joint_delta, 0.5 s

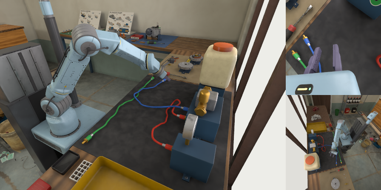R joints -12 32 42 102 124 -15 45, 507 438 946, 42 58 -70, 81 -59 0, 33. Torso joints 394. Base. Camera 787 -388 1405, -40 73 -55, 88 47 -1

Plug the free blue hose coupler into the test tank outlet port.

R505606598470406579377500 B500500500
